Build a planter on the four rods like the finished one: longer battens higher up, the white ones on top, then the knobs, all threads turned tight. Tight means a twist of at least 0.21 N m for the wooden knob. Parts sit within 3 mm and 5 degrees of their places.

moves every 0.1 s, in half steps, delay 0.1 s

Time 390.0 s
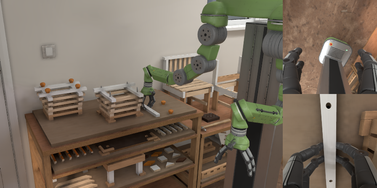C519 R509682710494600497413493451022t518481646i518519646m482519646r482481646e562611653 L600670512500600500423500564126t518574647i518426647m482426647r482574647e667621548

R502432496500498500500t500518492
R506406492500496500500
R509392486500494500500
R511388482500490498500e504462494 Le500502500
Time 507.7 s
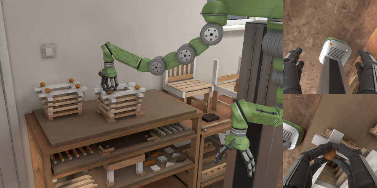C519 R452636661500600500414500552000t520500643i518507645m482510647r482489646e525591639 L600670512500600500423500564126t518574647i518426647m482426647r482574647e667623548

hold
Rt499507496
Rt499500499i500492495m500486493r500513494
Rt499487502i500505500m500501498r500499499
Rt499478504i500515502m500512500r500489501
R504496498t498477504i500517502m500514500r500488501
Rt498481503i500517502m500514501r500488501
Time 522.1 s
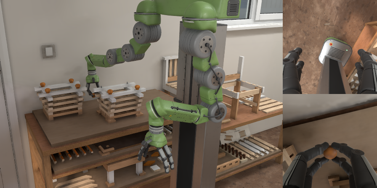C519 R414668735500600500595499532005t519491646i518511646m482512645r482490645e462586677 L516670517500600500423500564126t518574647i518426647m482426647r482574647e583623552

Rt498507497i501489495m501490496r501510496
hold
hold
B497501500
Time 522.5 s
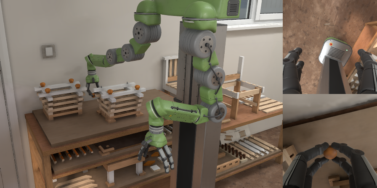C519 R414668735500600500595499532005t519490646i518511646m482512645r482490645e462586677 L516670517500600500423500564126t518574647i518426647m482426647r482574647e583623552

Ri501489495m501490496r501510496 B487503501
R504496498i501489495m501490496r501510496 B472507501
Ri501489495m501490496r501510496 B459510502
Ri501489496m501490496r501510496 B449512502
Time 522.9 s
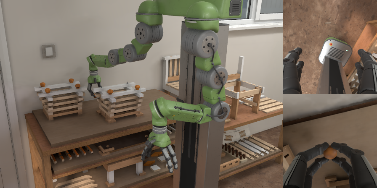C519 R419668736501600501594499533005t519490646i518511646m482512645r482490646e468586679 L522670518501600500423501564126t518574647i518426647m482426647r482574647e588623554

Ri501490496m501490496r501510496 B444513502
Ri501490496m501490496r501510496 B443514502
Ri501489495m501490496r501510496 B448513502
Ri502489495m502490496r502510496 B456511502
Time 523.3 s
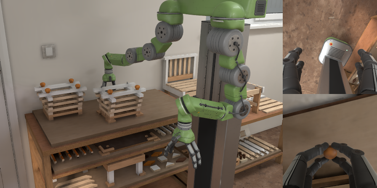C519 R445667743500600500594500533005t519490646i518511646m482512645r482490646e490586685 L549669526500600500423500564126t518574647i518426647m482426647r482574647e612623561

Ri502489495m502490496r502510496 B468508501
Ri502489496m502490496r502510497 B481505501
Ri502489496m502490496r502510497
Ri502489496m502490496r502510496
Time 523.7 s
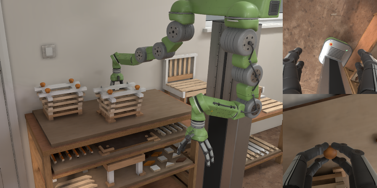C519 R456667746500600500594500534005t519490646i518511646m482512645r482490646e504586689 L561669530500600500423500563126t518574647i518426647m482426647r482574647e626623565

Ri502489495m502490496r502510496
Ri502489495m502490496r502510495
Ri502489495m502490496r502510496
Ri502490496m502490496r502510496
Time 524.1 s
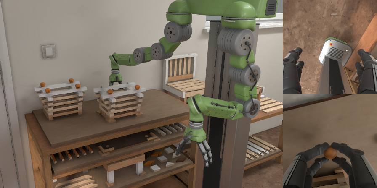C519 R454668745501600500594499534005t519490646i518511646m482512646r482490646e504586689 L559670529500600500423500563126t518574647i518426647m482426647r482574647e626623565

Ri502490496m502490496r502510496
Ri502489496m502490496r502510496
Ri502489496m502490496r502510496
Ri502489495m502490496r502510496
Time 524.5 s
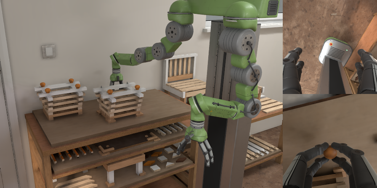C519 R455668746500600500594500534005t519490646i518511646m482512646r482490646e504586689 L560670529500600500423500563126t518574647i518426647m482426647r482574647e626623565

R496492492500498500500i502489495m502490496r502510496
R487478480500490500500i502489495m502490496r502510496
R477462463500482500500i502490496m502490496r502510496
R466446445500472500500i502490496m502490496r502510496
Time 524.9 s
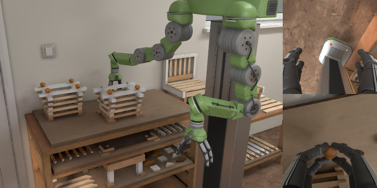C519 R453666744500600500593499537005t519490646i518511646m482512646r482490646e504587687 L560670529500600500423500563126t518574647i518426647m482426647r482574647e626623565

R460434431500466500500i502489496m502490496r502510496
R462430425500464500500i502489496m502490496r502510496
R468434423498462500500i502489495m502490496r502510496
R476434423498462500500i502489495m502490496r502510496
